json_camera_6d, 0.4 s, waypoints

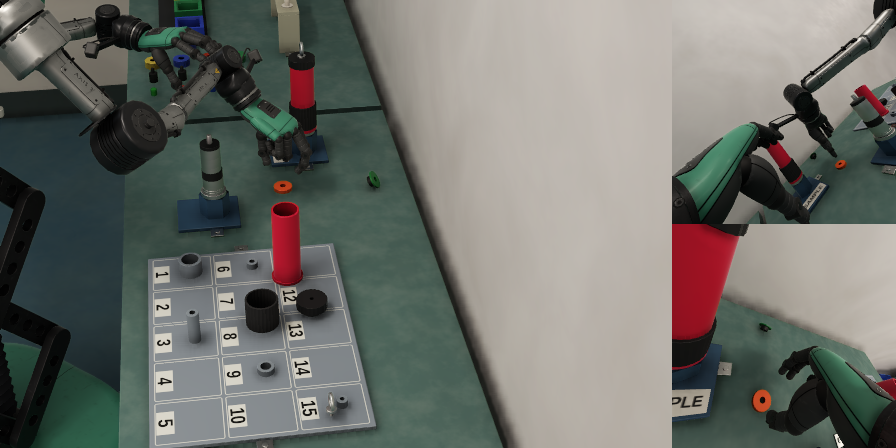R -100 -118 2129, 5 83 55, 92 18 -34, 54, tips 15 12 125, 24 81 126, 6 81 125, -10 40 66, -22 39 60. L -272 -287 2193, 64 75 14, -62 40 67, 96, tips 15 12 123, 21 -106 124, 4 -106 125, -12 -107 122, -28 -104 102. Base. Camera 1184, 0 -82 -58
{"right": {"position": [-0.100, -0.118, 2.129], "rotation": [0.383, -0.528, 0.758, 0.923, 0.177, -0.343], "gripper": 0.054, "thumb": [0.015, 0.012, 0.125], "index": [0.024, 0.081, 0.126], "middle": [0.006, 0.081, 0.125], "ring": [-0.010, 0.040, 0.066], "little": [-0.022, 0.039, 0.060]}, "left": {"position": [-0.272, -0.287, 2.193], "rotation": [-0.445, 0.519, -0.730, -0.625, 0.404, 0.668], "gripper": 0.096, "thumb": [0.015, 0.012, 0.123], "index": [0.021, -0.106, 0.124], "middle": [0.004, -0.106, 0.125], "ring": [-0.012, -0.107, 0.122], "little": [-0.028, -0.104, 0.102]}, "base": [0.000, 0.000, 0.000]}

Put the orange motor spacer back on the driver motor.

{"right": {"position": [-0.100, -0.107, 2.137], "rotation": [0.384, -0.530, 0.756, 0.922, 0.178, -0.344], "gripper": 0.055, "thumb": [0.015, 0.011, 0.125], "index": [0.024, 0.081, 0.126], "middle": [0.006, 0.081, 0.125], "ring": [-0.010, 0.040, 0.066], "little": [-0.022, 0.039, 0.060]}, "left": {"position": [-0.272, -0.287, 2.193], "rotation": [-0.437, 0.522, -0.733, -0.627, 0.407, 0.664], "gripper": 0.096, "thumb": [0.015, 0.012, 0.123], "index": [0.021, -0.106, 0.124], "middle": [0.004, -0.106, 0.125], "ring": [-0.012, -0.107, 0.122], "little": [-0.028, -0.104, 0.102]}, "base": [0.000, 0.000, 0.000]}
